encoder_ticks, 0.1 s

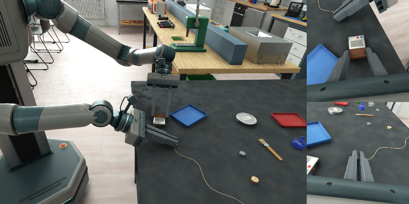R joints 57 -16 -68 51 -152 28 20, 748 376 18, 56 70 -43, 78 -63 0, 5. L joints 13 51 4 101 -102 78 -35, 607 443 19, 47 -47 -74, -70 -72 1, 45. Torso joints 664. Camera 1070 -23 498, -62 57 -54, 65 76 5
2695,1862,1270,2629,321,2369,2276,5,2196,2627,2088,3196,889,2938,1651,45,664

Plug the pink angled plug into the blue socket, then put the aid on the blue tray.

2703,1870,1267,2647,332,2384,2272,0,2205,2630,2085,3198,891,2943,1658,35,664
